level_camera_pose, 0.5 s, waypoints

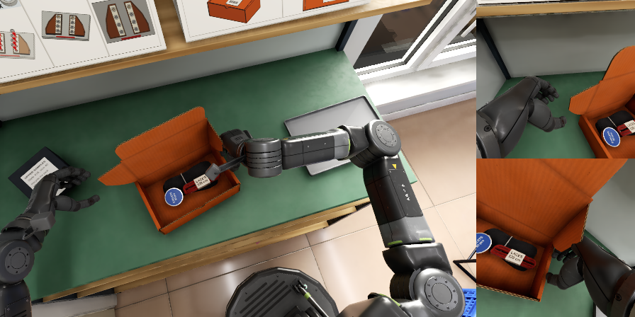R -6 712 299, -7 100 -6, -42 3 91, 35, tips 15 21 124, 21 70 125, 4 73 125, -13 73 122, -28 75 109. L -324 636 195, 45 80 39, 49 14 -86, 44, tips 15 -17 125, 21 -76 126, 4 -75 126, -12 -75 122, -27 -77 109. Base. Camera 1652, 3 92 39, 100 -3 0
R499678325493600494458503591035t500500500i500500500m500500500r500500500l500500500 L419659299545580539549514414044t500500500i500500500m500500500r500500500l500500500 B500500500

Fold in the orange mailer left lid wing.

R499683325497600491459507591042t500501500i500517502 L420656314552573544549517414040t500497500i500502500
